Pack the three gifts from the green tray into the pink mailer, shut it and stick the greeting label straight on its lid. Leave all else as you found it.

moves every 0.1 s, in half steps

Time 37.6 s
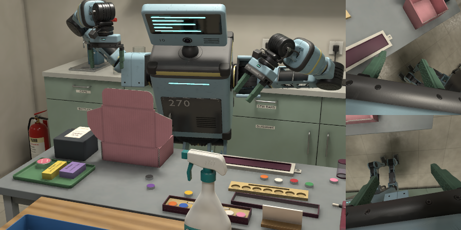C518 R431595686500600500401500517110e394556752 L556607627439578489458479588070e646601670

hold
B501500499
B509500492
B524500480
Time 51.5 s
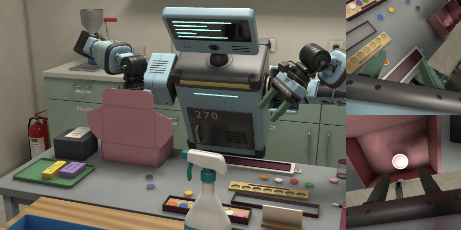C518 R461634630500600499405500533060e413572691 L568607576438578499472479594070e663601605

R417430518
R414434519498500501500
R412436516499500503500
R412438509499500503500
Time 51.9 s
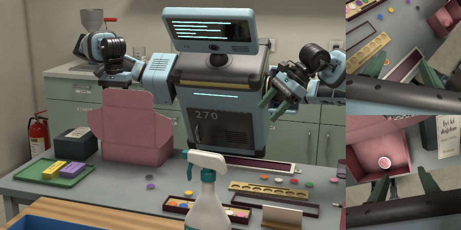C518 R443619634500600497405501532060e409577703 L567607576438578499472479594070e663601605

R412442490497500503500
R415450468
R426464439497500503500
R439478415e515474440
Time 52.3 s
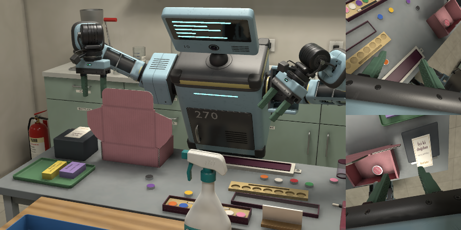C518 R426608628499600495405501532060e410575702 L567607577438578499472479594070e663601605

R451492401499502503500e519476421
R461502395497502503500
R467516393
R471532398497500503500
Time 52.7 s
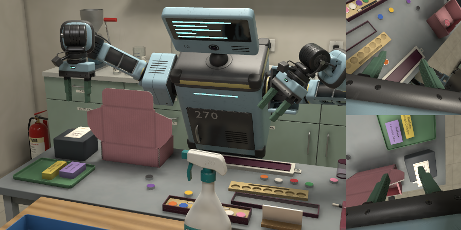C518 R417607610498600494406500533060e415571685 L567607576438578499472479594070e663601605

R479558408494500502500
R488578422494500502500
R494594441495500504500
R501602453495500504500
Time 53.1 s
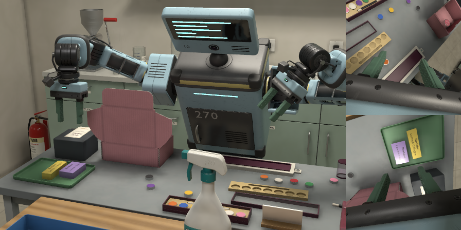C518 R413623591497600491406500533060e417575672 L567607576438578499472479594070e663601605

R506608462494500502500
R506600468
R504564482
R502522493498500501500
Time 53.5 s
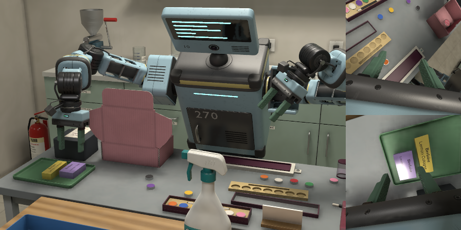C518 R414641585497599489406500533060e416581667 L567607576438578499472479594070e663601605

hold
hold
hold
hold
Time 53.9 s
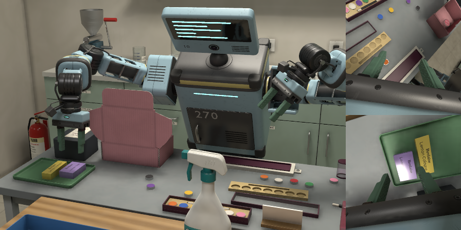C518 R414642584496599488406500533060e416581667 L567607576438578499472479594070e663601605

R497540497
R496578495501500502500
R497584497e490538491
R499564498
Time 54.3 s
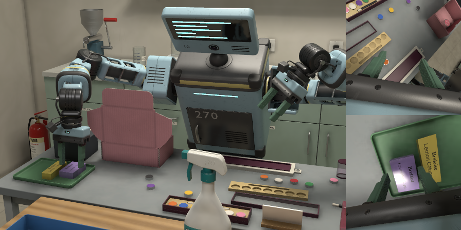C518 R414656584496599489406499533060e415586666 L567607576438578499472479594070e663601605

R500546500
R500530500
R500514500
R500506500
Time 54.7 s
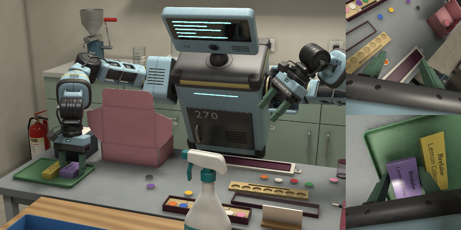C518 R414661584496599489406499533060e414590665 L567607576438578499472479594070e663601605

hold
R500500500500500500495
hold
R500502500500500500495
hold
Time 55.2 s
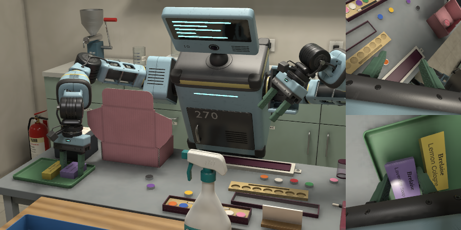C518 R414661584496599489406500533052e414590665 L567607576438578499472479594070e663601605

R500500500500500500495
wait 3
R498464501
R499424503
R499398509
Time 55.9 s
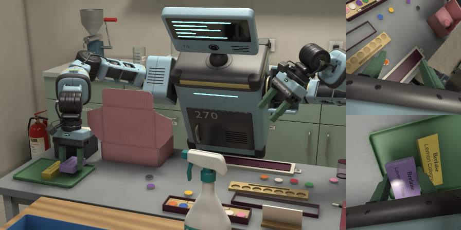C518 R414654584496599488406500533052e415587666 L567607576438578499472479594070e663601605

R500396517
R497396522
R497396527
R496396531
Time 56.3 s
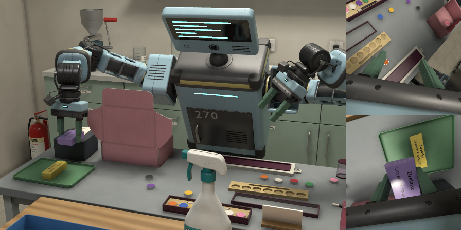C518 R413632588496599488406500533052e416578672 L567607576438578499472479594070e663601605

R498398537
R505408551
R513422568
R521446586e481494572
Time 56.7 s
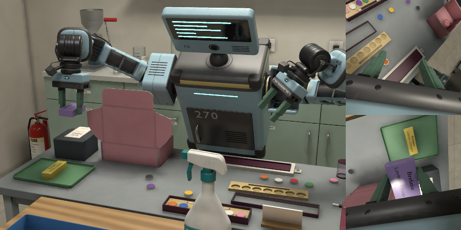C518 R414614597495599488406499533052e416571681 L567608576438578499472479594070e663601605

R529468596
R533486601
R537498601
R548510596
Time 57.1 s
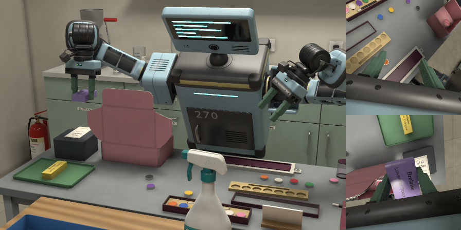C518 R421607620495599488406499533052e411574699 L567607576438578499472479594070e663601605

R562522580
R577536550
R589548518e499504496
R592554489e506488468
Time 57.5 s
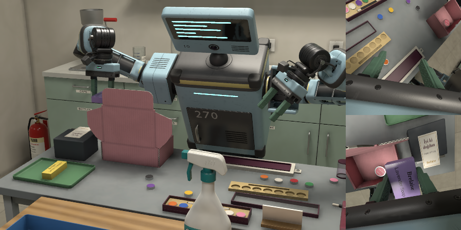C518 R436614632495599488406499533052e409578706 L567607577438578499472479594070e663601605

R591556470
R589556463
R589558463
R588558461
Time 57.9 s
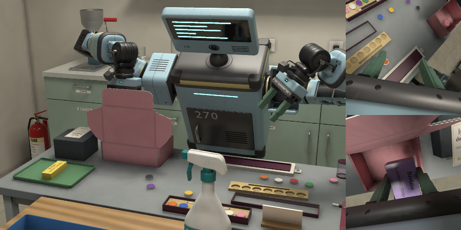C518 R455626625495599489406499533052e413571694 L567607576438578499472479594070e663601605

R590558460e534474414
R590558460
R585554464
R553534477
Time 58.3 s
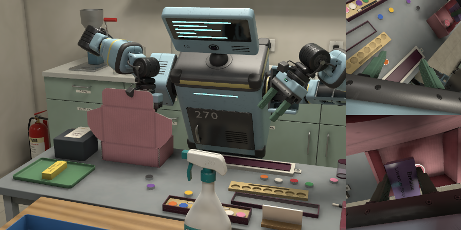C518 R473638617495599489406499533052e422565675 L567607576438578499472479594070e663601605

R520512491
hold
hold
R499546498500498500500e487530481
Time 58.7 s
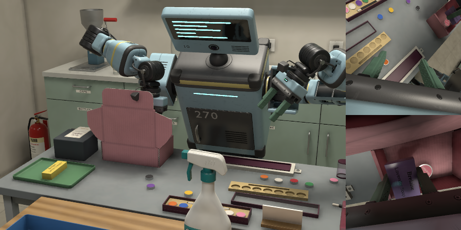C518 R476639617496599489406500533052e423565673 L567607576438578499472479594070e663601605

R499588498e479556465
R499594498499498498500e484554465
R499574498e489542474
R501552502e489540481
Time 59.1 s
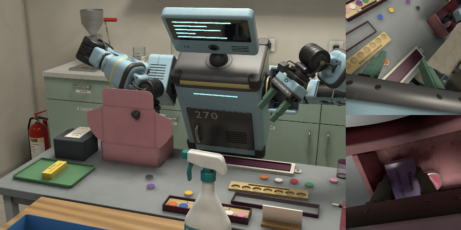C518 R476656616497599488405500532052e420575666 L567607576438578499472479594070e663601605

R501534502e491532486
R500516500e495518493
R500504500500500500510
R500500500500500500507
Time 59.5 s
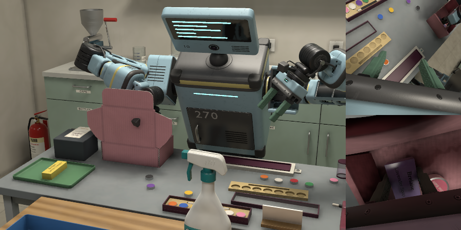C518 R476661616497599488405501532052e419580664 L567608576438578499472479594070e663601605

hold
R500500500
R500492500
R500454500
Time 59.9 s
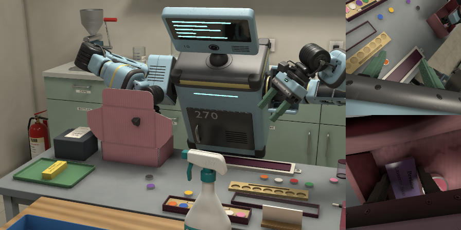C518 R476660616497599489405500531059e419579665 L567607576438578499472479594070e663601605

R498412501500500500495
R493392505e499462540
R482396510500500500495e493472547
R456414520e479490562
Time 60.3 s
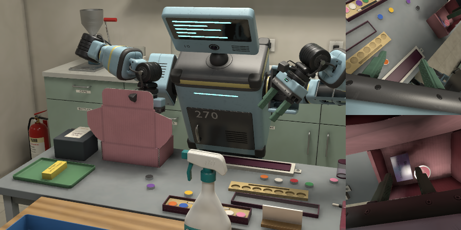C518 R473638618497599488405501531049e418572673 L567607576438578499472479594070e663601605

R428432529500500500497e466508579
R413440537e462524585
R412444539
R411446537
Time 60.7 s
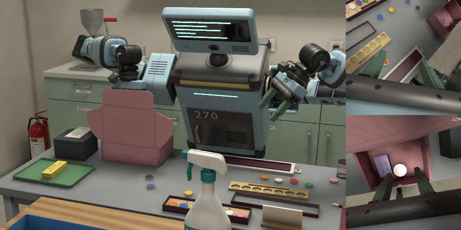C518 R455625625497599487405501531046e411576691 L567607576438578499472479594070e663601605

R411448535503500501500
R410448533
R409448530501498502500
R407450507
